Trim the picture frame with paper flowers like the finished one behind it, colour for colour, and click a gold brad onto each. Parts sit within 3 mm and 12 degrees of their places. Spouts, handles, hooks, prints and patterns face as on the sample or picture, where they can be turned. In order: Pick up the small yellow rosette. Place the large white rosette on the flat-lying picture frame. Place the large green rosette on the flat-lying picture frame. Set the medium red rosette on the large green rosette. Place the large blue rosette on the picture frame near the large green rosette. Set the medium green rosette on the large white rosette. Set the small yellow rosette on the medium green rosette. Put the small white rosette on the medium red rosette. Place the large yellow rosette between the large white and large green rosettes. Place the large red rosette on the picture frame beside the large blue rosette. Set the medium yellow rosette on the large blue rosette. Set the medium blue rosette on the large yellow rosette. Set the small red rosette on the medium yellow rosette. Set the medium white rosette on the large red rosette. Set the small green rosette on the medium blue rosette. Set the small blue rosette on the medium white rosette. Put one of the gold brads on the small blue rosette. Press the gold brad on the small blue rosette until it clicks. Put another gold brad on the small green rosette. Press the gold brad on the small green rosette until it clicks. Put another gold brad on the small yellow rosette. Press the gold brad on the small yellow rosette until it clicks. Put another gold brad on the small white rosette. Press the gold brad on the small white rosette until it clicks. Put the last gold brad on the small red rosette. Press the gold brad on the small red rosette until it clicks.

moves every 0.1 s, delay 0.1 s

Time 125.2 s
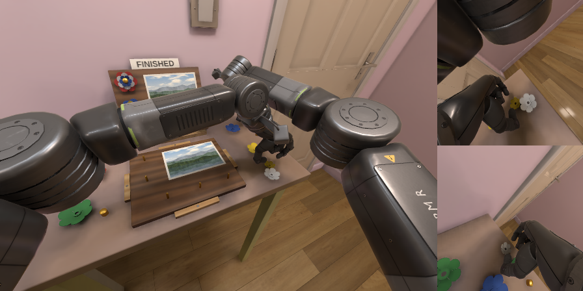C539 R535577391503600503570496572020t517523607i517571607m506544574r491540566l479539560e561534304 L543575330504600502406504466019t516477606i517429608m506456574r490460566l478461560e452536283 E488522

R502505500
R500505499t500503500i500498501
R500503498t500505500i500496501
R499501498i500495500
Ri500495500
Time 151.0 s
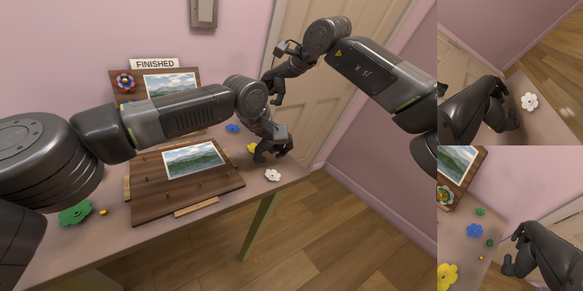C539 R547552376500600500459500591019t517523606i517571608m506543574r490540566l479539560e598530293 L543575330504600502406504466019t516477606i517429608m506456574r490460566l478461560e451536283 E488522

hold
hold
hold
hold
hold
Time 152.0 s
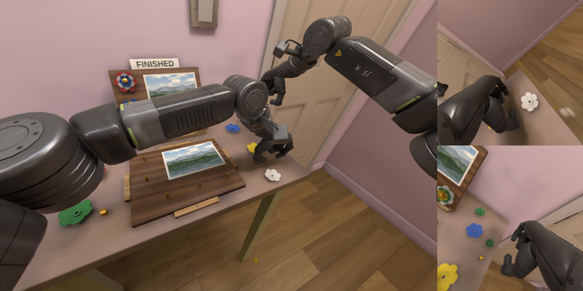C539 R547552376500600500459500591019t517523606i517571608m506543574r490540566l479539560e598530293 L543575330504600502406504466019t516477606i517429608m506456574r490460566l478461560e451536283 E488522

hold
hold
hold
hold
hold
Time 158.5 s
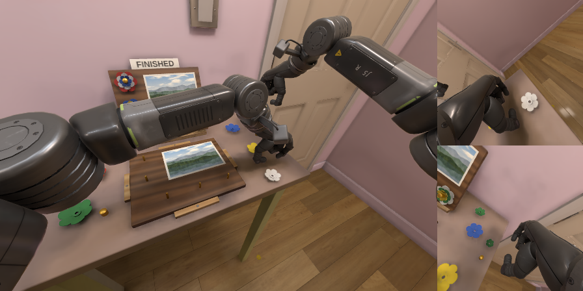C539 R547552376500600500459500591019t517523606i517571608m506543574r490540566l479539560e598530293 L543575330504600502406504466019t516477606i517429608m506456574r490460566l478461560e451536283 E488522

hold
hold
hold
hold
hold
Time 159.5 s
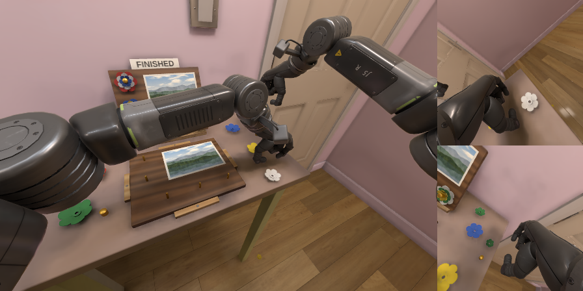C539 R547552376500600500459500591019t517523606i517571608m506543574r490540566l479539560e598530293 L543575330504600502406504466019t516477606i517429608m506456574r490460566l478461560e451536283 E488522

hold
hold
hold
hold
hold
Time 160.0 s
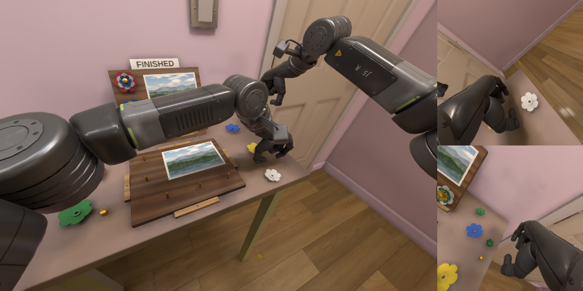C539 R547552376500600500459500591019t517523606i517571608m506543574r490540566l479539560e598530293 L543575330504600502406504466019t516477606i517429608m506456574r490460566l478461560e451536283 E488522

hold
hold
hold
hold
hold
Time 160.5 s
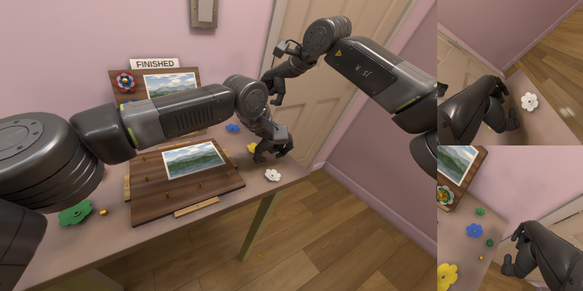C539 R547552376500600500459500591019t517523606i517571608m506543574r490540566l479539560e598530293 L543575330504600502406504466019t516477606i517429608m506456574r490460566l478461560e451536283 E488522

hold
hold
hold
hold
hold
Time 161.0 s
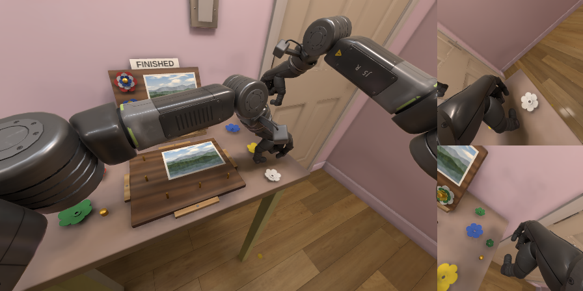C539 R547552376500600500459500591019t517523606i517571608m506543574r490540566l479539560e598530293 L543575330504600502406504466019t516477606i517429608m506456574r490460566l478461560e451536283 E488522

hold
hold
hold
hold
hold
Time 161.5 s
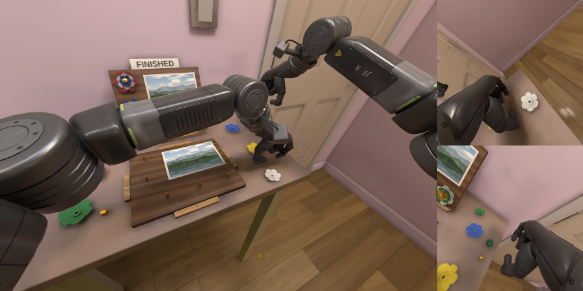C539 R547552376500600500459500591019t517523606i517571608m506543574r490540566l479539560e598530293 L543575330504600502406504466019t516477606i517429608m506456574r490460566l478461560e451536283 E488522

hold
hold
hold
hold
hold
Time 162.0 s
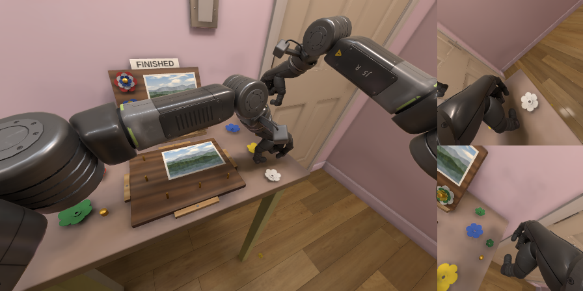C539 R547552376500600500459500591019t517523606i517571608m506543574r490540566l479539560e598530293 L543575330504600502406504466019t516477606i517429608m506456574r490460566l478461560e451536283 E488522

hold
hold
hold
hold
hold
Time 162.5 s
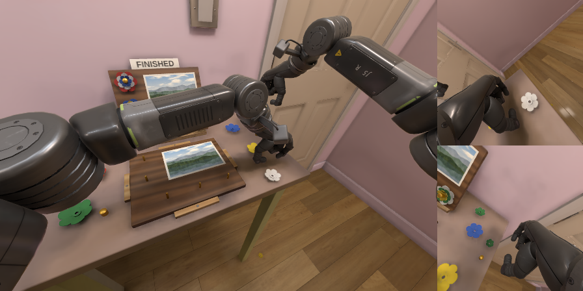C539 R547552376500600500459500591019t517523606i517571608m506543574r490540566l479539560e598530293 L543575330504600502406504466019t516477606i517429608m506456574r490460566l478461560e451536283 E488522

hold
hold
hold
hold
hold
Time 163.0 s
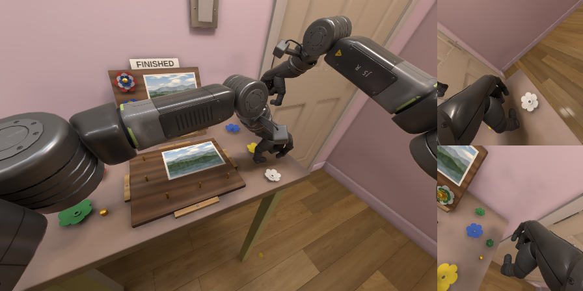C539 R547552376500600500459500591019t517523606i517571608m506543574r490540566l479539560e598530293 L543575330504600502406504466019t516477606i517429608m506456574r490460566l478461560e451536283 E488522

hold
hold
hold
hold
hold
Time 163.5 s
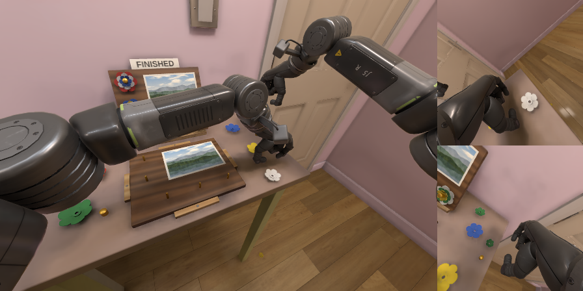C539 R547552376500600500459500591019t517523606i517571608m506543574r490540566l479539560e598530293 L543575330504600502406504466019t516477606i517429608m506456574r490460566l478461560e451536283 E488522

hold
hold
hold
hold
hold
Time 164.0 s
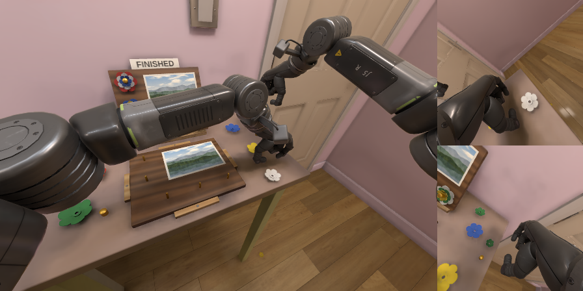C539 R547552376500600500459500591019t517523606i517571608m506543574r490540566l479539560e598530293 L543575330504600502406504466019t516477606i517429608m506456574r490460566l478461560e451536283 E488522

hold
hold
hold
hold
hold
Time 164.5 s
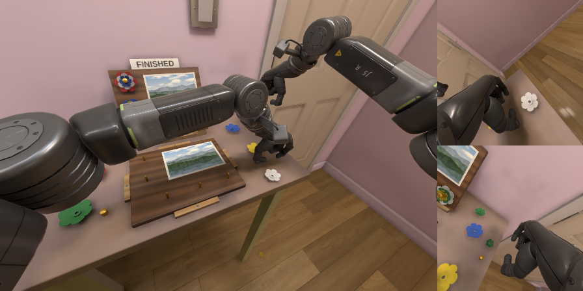C539 R547552376500600500459500591019t517523606i517571608m506543574r490540566l479539560e598530293 L543575330504600502406504466019t516477606i517429608m506456574r490460566l478461560e451536283 E488522

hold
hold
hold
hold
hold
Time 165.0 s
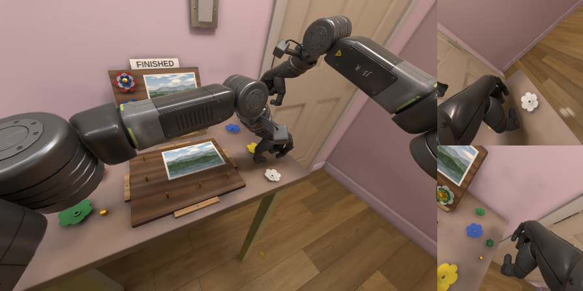C539 R547552376500600500459500591019t517523606i517571608m506543574r490540566l479539560e598530293 L543575330504600502406504466019t516477606i517429608m506456574r490460566l478461560e451536283 E488522

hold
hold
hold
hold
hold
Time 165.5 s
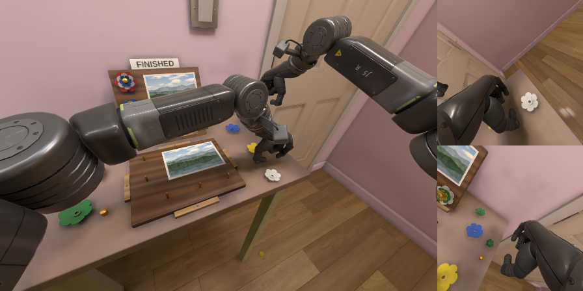C539 R547552376500600500459500591019t517523606i517571608m506543574r490540566l479539560e598530293 L543575330504600502406504466019t516477606i517429608m506456574r490460566l478461560e451536283 E488522

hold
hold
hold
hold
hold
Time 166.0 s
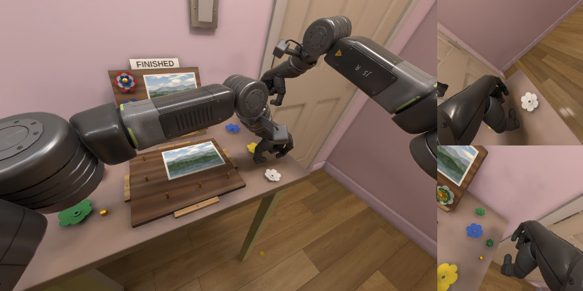C539 R547552376500600500459500591019t517523606i517571608m506543574r490540566l479539560e598530293 L543575330504600502406504466019t516477606i517429608m506456574r490460566l478461560e451536283 E488522

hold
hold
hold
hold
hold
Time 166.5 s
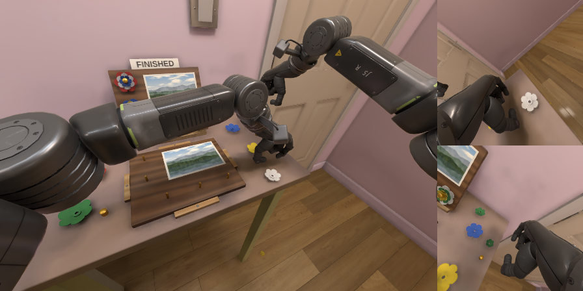C539 R547552376500600500459500591019t517523606i517571608m506543574r490540566l479539560e598530293 L543575330504600502406504466019t516477606i517429608m506456574r490460566l478461560e451536283 E488522

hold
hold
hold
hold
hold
